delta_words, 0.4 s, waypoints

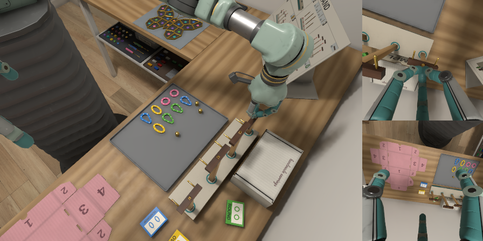R -292 253 168, 0 100 0, 87 0 50, 142, tips 0 -82 147, 71 41 147, -71 41 147. L 206 541 350, 1 100 -1, -13 1 99, 0, tips 0 6 147, 6 -4 148, -7 -4 147. Base. Camera 690, -3 86 52, 100 3 0

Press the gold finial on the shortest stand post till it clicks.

R right 1 near 1 L left 5 down 19 away 4 tipleft 1 open 1t500493497i491506495m509506495 B500500500
